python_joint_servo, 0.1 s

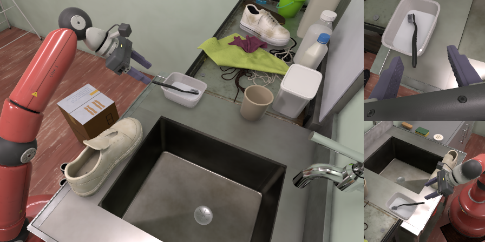R joints -20 24 26 37 -47 89 -136, 610 202 134, 69 -20 -69, -27 -96 0, 62. Torso joints 195. Camera 517 -351 594, 23 58 -78, 94 -33 3
arm.servo_j([-0.348, 0.422, 0.454, 0.646, -0.827, 1.553, -2.371])
arm.gripper.move(0.062)
torso.move(0.195)

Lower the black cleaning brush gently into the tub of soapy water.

arm.servo_j([-0.345, 0.387, 0.452, 0.666, -0.829, 1.555, -2.374])
arm.gripper.move(0.095)
